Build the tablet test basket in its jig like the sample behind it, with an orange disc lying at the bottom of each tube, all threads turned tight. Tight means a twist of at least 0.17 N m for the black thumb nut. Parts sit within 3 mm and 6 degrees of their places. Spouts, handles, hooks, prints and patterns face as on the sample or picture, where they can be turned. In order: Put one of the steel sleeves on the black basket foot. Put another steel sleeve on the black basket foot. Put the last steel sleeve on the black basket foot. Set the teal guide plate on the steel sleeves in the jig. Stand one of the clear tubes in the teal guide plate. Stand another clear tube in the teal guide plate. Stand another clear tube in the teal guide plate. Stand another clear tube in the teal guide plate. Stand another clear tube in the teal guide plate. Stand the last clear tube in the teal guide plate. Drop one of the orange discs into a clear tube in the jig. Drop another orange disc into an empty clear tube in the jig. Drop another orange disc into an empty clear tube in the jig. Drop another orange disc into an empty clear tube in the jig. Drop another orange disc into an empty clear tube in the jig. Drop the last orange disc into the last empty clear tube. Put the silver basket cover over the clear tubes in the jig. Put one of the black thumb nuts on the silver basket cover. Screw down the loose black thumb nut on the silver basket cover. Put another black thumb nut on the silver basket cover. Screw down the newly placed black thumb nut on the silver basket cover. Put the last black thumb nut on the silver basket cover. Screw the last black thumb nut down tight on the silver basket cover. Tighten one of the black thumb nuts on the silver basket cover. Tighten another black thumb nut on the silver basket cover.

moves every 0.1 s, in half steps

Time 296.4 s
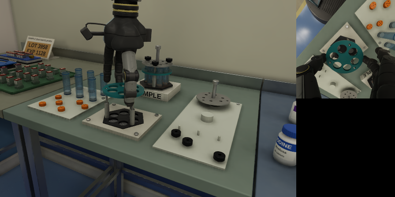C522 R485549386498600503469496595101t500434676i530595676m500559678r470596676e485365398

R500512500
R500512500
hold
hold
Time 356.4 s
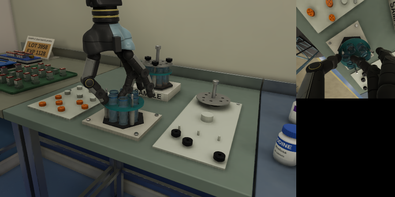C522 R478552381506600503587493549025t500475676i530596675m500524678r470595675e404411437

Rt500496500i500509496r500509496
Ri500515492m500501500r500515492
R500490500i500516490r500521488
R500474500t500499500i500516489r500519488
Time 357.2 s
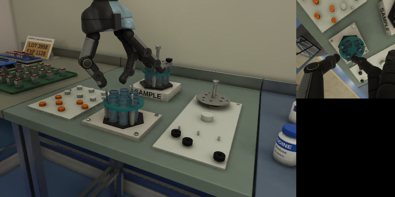C522 R478539381506600504587493549032t500471676i530621660m500527678r470623658e403401438

R500466500i500505496
R500486500i500503497r500501499
R500498500
hold
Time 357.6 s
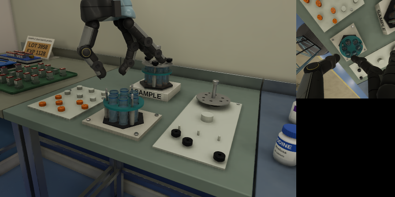C522 R478534381506600503587493549032t500471676i530624657m500527678r470624657e402397439

hold
Rt500496501m500504501
Rt500482505m500519505
Rt500458506m500541505
Rt500446501m500548501
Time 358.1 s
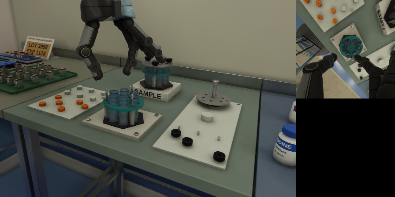C522 R478534381506600503587493549067t500455681i530625657m500546683r470625657e402397439

Rt500455496m500544495
Rm500528495
Rt500485495
Rt500490497
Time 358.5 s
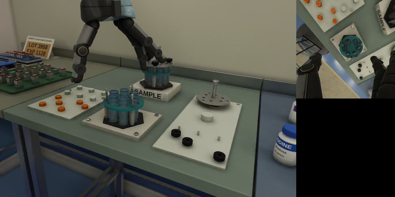C522 R478534381506600503587493549152t500413678i530625657m500589679r470625657e402397439

Rt500494498
R497490501t500502499m500496500
R495472502500502500500t500508500m500492500
R480460511500508500500t500510499m500490499
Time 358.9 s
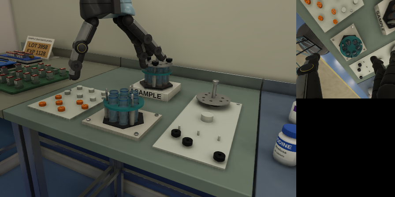C522 R477532381506600503587493548152t500411677i530625657m500586679r470625657e401395439

R458456522499518502500t500510499m500490499
R439460533498528504500t500509499m500490499
R427470541498532504500t500508500m500490500
R421476545498534504500t500507500m500490500e447416491
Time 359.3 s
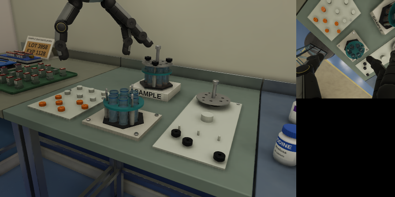C522 R466524388505600502595495531127t500423676i530625657m500573678r470625657e393378439

R418478546498536504500t500507500m500490500e447420486
R418480546498536504500t500507500m500489500
R419480544498536504500t500507500m500489500
R421490543500534504500t500508500m500488500
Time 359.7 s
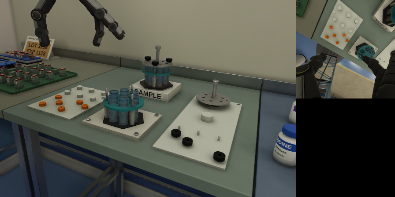C522 R450520396503600500600497508109t500429676i530625657m500562678r470625657e383360435

R427506541500532504500t500508500m500488500
R440526535500526504500t500509500m500488498
R457542525500518504500t500509500m500489493
R475554513501512503500t500509500m500489488
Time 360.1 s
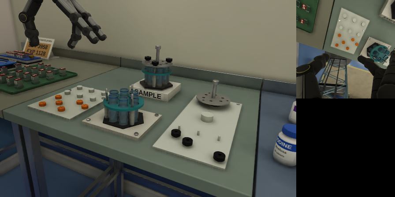C522 R434524405501600500599499484082t500439676i530625657m500545675r470625657e380357434

R488560508t500509500m500490485
R495564502499502502500t500509500m500490489
R498564499t500509496m500490494
R502564501t500510491m500490498
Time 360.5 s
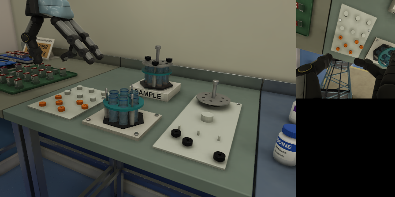C522 R433537406500600499598500481059t500450676i530625657m500532661r470625657e381370437

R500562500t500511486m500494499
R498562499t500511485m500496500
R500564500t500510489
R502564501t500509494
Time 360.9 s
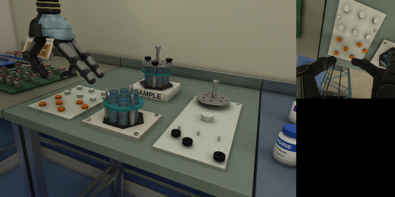C522 R432551406499600499598500482037t500464659i530625657m500525660r470625657e381384438

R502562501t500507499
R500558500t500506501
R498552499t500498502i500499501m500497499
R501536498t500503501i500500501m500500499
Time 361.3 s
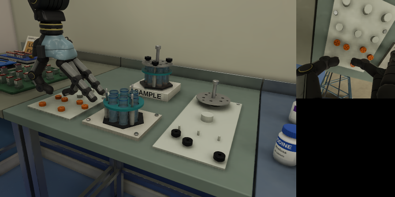C522 R433564406499600499598501482030t500471658i530625657m500524660r470625657e381397438

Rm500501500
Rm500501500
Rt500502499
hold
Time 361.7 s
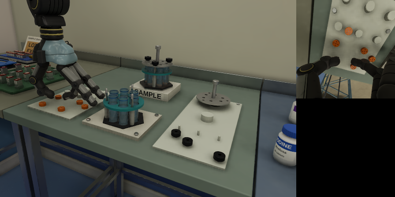C522 R433566406500600500598500482029t500473659i530624658m500524660r470625657e381399438

R499500502i500501499
R501494503501504498500
R500482504501510498500
R501476507500518500500i500502498
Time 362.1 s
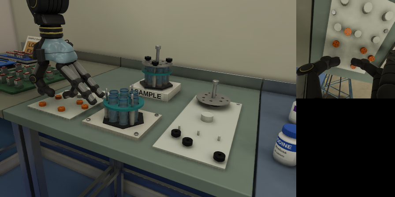C522 R433564406500600500598500478028t500473658i530623659m500524660r470625657e381397438

R504480512500528500500
R506486516500536500500
R504492517499538502500
R503494519499538502500
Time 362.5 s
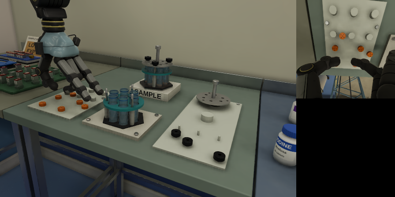C522 R434561409500600500589500455028t500473658i530623659m500524660r470625657e391388439

R506498518500538500500
R506498518500538500500
R504500517500536500500
R503498519500536500500
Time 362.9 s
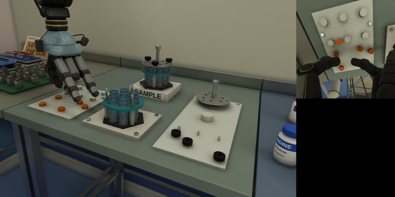C522 R435561413500600500573500432028t500473658i530623659m500524660r470625657e402383439

R504498517500538500500
R504498517500538500500
R504500517500538500500
R506500518500538500500
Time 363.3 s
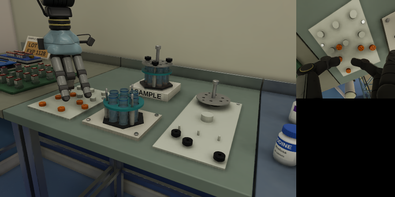C522 R435560417501600500551500414028t500473658i530623659m500524660r470625657e412380437

R504500517502538501500
R503500519502538501500
R504502517500536500500
R506506518499536502500
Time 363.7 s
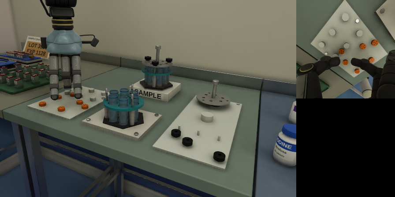C522 R436561421500600500524500403028t500473658i530623659m500524660r470625657e421378436

R506512518499538502500
R505518515500532500500e519514497
R502526510500522500500e497528503
R498524506500512500500e497524503
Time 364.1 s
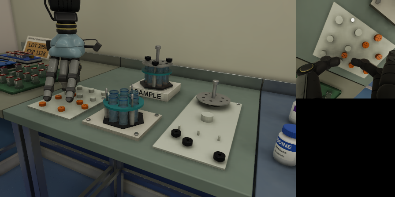C522 R437565424500600500501500400028t500473658i530623659m500524660r470625657e426381435

R501512503
hold
hold
hold
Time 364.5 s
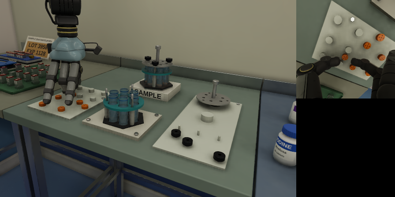C522 R437566424500600500499500400028t500473658i530623659m500524660r470625657e426382435

hold
R500512500
R499524502
R499520502
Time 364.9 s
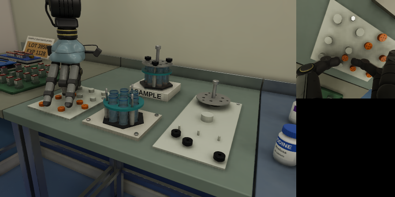C522 R437569424500600500499500400028t500473658i530623659m500524660r470625657e426385435

hold
hold
hold
Rt500503500i500502498m500497500
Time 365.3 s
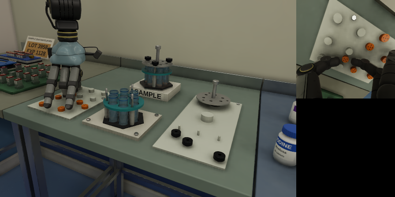C522 R437569424500600500499500400028t500473658i530623659m500524660r470625657e426386435

Rt500505500m500495500
hold
Rt500504500m500495500
Rt500503500m500495500
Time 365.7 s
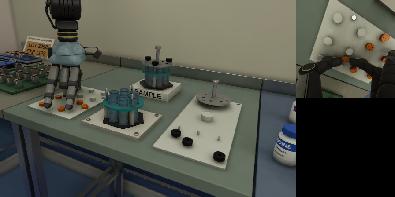C522 R437569424500600500499500400018t500478658i530622660m500519660r470625657e426386435

Rt500503500
Rt500503500m500495500
Rt500504500m500495500
Rt500500499m500499499
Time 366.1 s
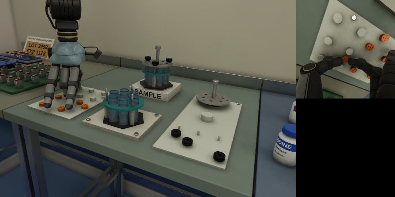C522 R437569424500600500499500400013t500480659i530622660m500516660r470625657e426385435

Rt500502498i500501499m500496497r500496503
Rt500503497i500496503m500493496r500493506
Ri500492506r500493506
R500488500t500505498i500492506m500492497r500492506
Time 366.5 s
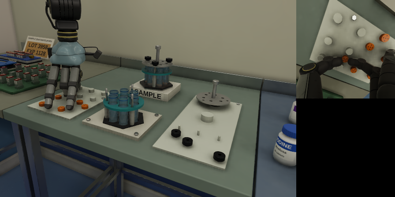C522 R437569424500600500499500400013t500480658i530618663m500516660r470620661e426386435

R500468500i500495504r500492506
R503440497i500498501r500492506
R508416490500498500500m500492496r500492505
R523408475500494500500r500492505
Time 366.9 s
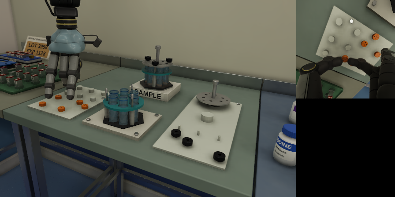C522 R438558424500600500500500400012t500480658i530608670m500515660r470610669e426374434

R545418456500490500500i500496503r500492505
R562440439500484500500i500494504r500492505e550448473
R574464427499480502500i500495503r500494503e558476475
R580480423499480502500i500501499r500497501e559492479
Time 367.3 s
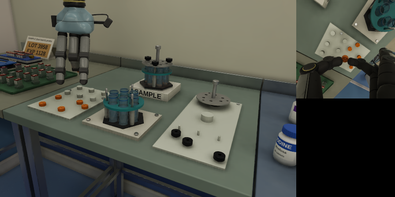C522 R450544412500600501511501401012t500480658i530603673m500515660r470600674e434362430

R581486421498480499500i500501499r500499500e553504481
R581490421498480499500i500499500r500497501e553508481
R580490419500480500500e554512479
R582488419500480500500i500496502r500496502e552512479
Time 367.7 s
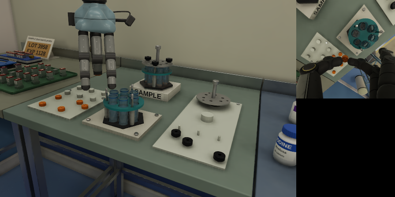C522 R468541395500600500526500403012t500480658i530603673m500515660r470597675e446363425

R582488419500480500500i500496502e553514477
R572500431498480499500e547524481
R558522444498484499500i500496502
R537540463500490500500
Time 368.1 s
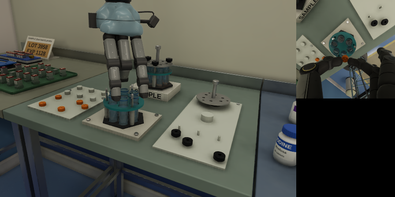C522 R483542380500600500540500408012t500480658i530599675m500515660r470595677e456368421

R519546482
R504536495
R498518499
hold
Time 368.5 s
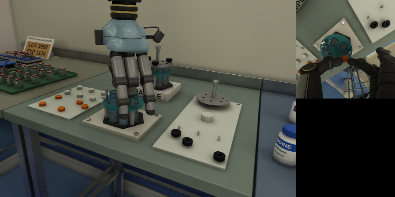C522 R485550377499600500541500409012t500480658i530597676m500515660r470594677e459377421

hold
hold
R499502497
R499506497
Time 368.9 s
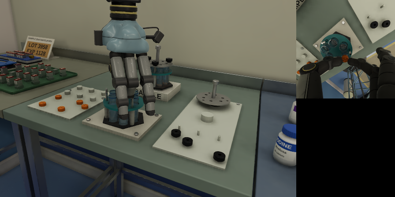C522 R485550377500600500541500409012t500480658i530597676m500515660r470594677e458377421

R498510499
R500510500
R500506500
R500502500
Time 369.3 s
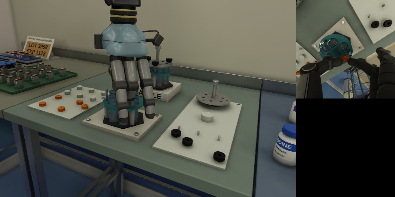C522 R485552377500600500541500409012t500480658i530597676m500515660r470594677e458379422

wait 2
Rt500503499m500496498
Rt500501500m500499500
Rt500499500m500501500
hold
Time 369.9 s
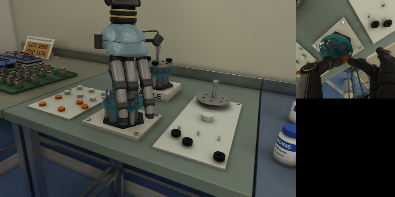C522 R485552377500600500541500409012t500480658i530597676m500515660r470594677e458379422

Rt500498500m500502500
Rt500496500i500511494m500505500r500513493
Rt500493500i500517490m500508500r500517491
Rt500495500i500520487r500521487
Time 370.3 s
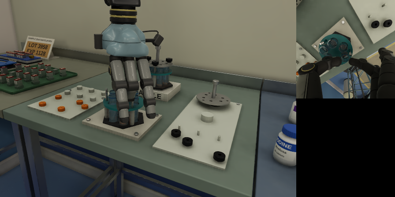C522 R485552377500600500541500409018t500477658i530602673m500519660r470601674e458379422

Ri500514490r500516489
Ri500511491r500513490
Ri500507494r500508493
Ri500505496r500505496
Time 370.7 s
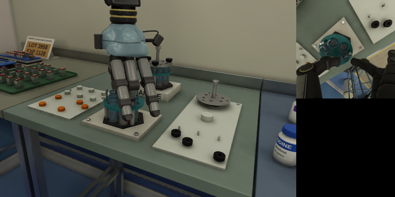C522 R485552377500600500541500409028t500473658i530622659m500524660r470622659e458379422

R498490499
R498470499i500501499
R491454505
R479448515
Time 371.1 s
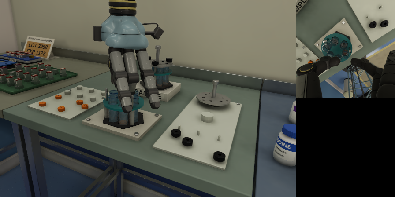C522 R484546378500600500541500409028t500473658i530623659m500524660r470625657e457374422

R457460530i500503497
R432484548
R417504558
R411510562
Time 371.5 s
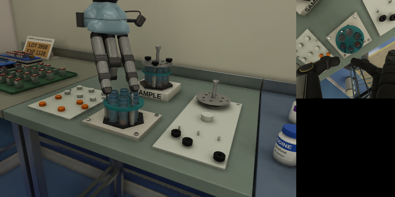C522 R472541387500600500541500409028t500473658i530622660m500524660r470624657e445367427

R412512561i500504496
R412512561
R411512562
R413512563
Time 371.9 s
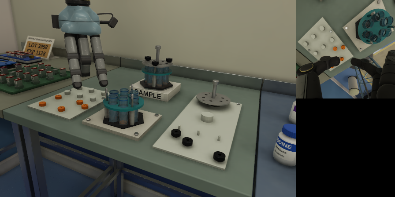C522 R452544400500600500541500409028t500473658i530622660m500524660r470624657e427367433

R414516561e430498516
R415522558e431506514
R424532551e443520513
R439546542e453536513
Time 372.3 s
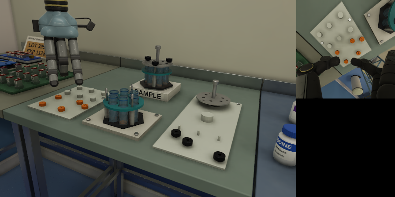C522 R434549412500600500541500409028t500473658i530622660m500524660r470624657e412369436

R460554529e465552511
R478560517e476560510
R487556510e486554507
R493550506e491548505
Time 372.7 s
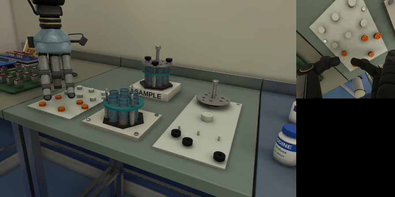C522 R428561417500600500541500409028t500473658i530622660m500524660r470624657e407380438

R497536501e495540502
Re497516501
R500502500
hold
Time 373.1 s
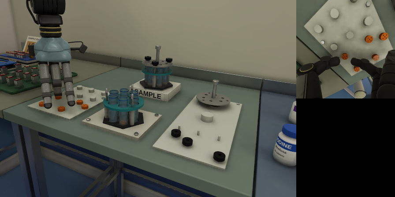C522 R428566417500600500541500409028t500473658i530622660m500524660r470624657e407385438

hold
R501506503
R501514503
R499518502
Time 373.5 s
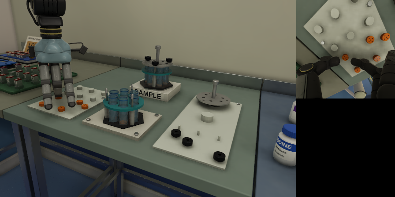C522 R428567417500600500541500409028t500473658i530622660m500524660r470624657e407386438

R498516499
hold
R500502500
hold
hold
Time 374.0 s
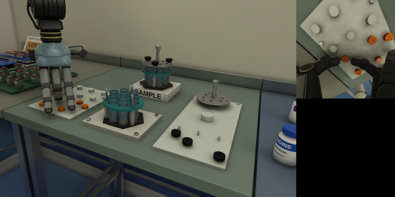C522 R427569417500600500541500409028t500473658i530622660m500524660r470624657e406389439

Rt500504500i500503497m500496500
Rt500506500m500495500
Rm500495500
Rm500495500
Rt500503500m500495500
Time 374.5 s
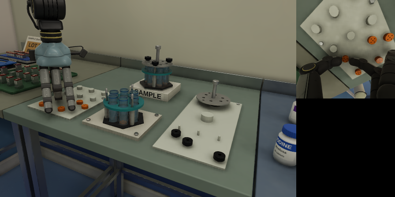C522 R427569417500600500541500409018t500478658i530621660m500519660r470624657e406388439

Rt500503499m500495499
Rt500504499m500494499
Rt500500499m500499499
Rt500501498i500503498m500497498r500499501
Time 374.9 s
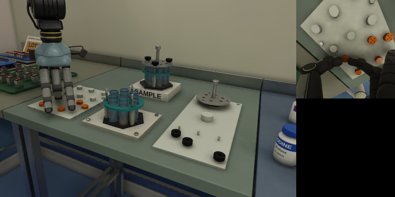C522 R427569417500600500541500409012t500480659i530621660m500515660r470624657e406388439

Rt500503498i500499501m500494497r500496504
R500490500t500504498i500495504m500494497r500492507
R502470501t500505498i500492506m500492497r500491507
R510452496500502500500i500492506r500492506
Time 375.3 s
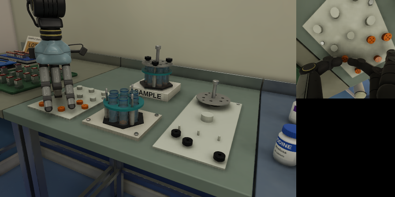C522 R428567418500600500541501409012t500479658i530617663m500515660r470618663e406386439

R525442487500508500500t500506497i500492506r500492506e531442493
R551444478500518500500i500492505m500492496r500492505e564442488
R579456466500528500500i500492505r500492505e597454480
R596466458498534499500i500494504e621464470
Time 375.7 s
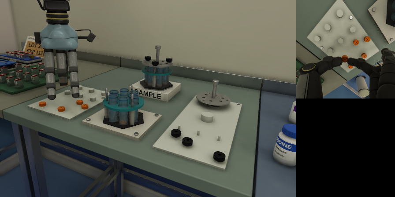C522 R438555413500600501529501404012t500479658i530607670m500515660r470607670e418375436

R600468457500536500500i500493504r500493504e629466461
R598468457499536502500e630462453
R597470456499534502500i500497501r500494503e627464445
R598470459500534500500i500497501e625462435
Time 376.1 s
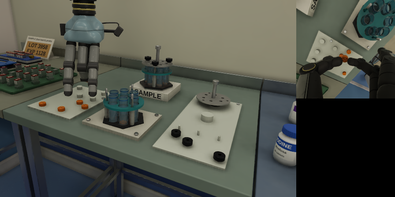C522 R459549404500600500503500400012t500479658i530600674m500515660r470601674e445367426

R598470457500536500500i500497501r500497501e610464434
R595476460500534500500i500496502r500497501e588474441
R587490463500530500500i500496502r500497501e583486442
R563510474498522499500
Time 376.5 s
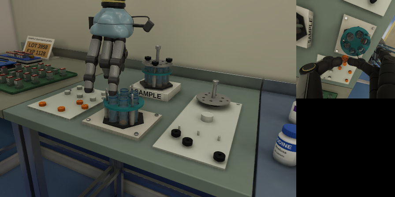C522 R479544395500600500478500402012t500479658i530597676m500515660r470596676e466361413

R531530487498512499500
R508532497
R497518501
hold
